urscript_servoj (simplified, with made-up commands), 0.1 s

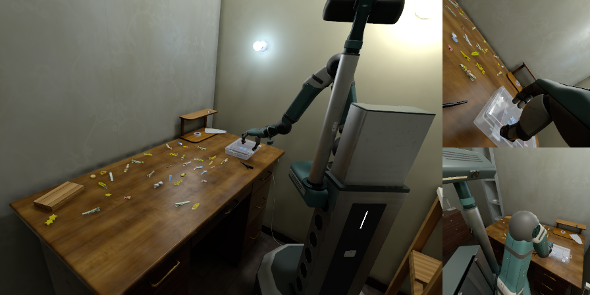R joints -46 13 142 -33 -11, 383 346 825, 34 18 -93, 53 78 34, 51, tips 15 13 125, 21 79 125, 4 79 125. Torso joints 484. Base. Camera -823 637 1342, 91 -10 -41, -8 -99 8
servoj([-0.8025, 0.2338, 2.4816, -0.5804, -0.1988])
rq_move(120)
set_thumb([0.015, 0.013, 0.125])
set_index([0.021, 0.079, 0.125])
set_middle([0.004, 0.079, 0.125])
set_torso([0.484])
set_base([0.000, 0.000, 0.0000])

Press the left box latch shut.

servoj([-0.8038, 0.2343, 2.4817, -0.5813, -0.1980])
rq_move(121)
set_thumb([0.015, 0.014, 0.125])
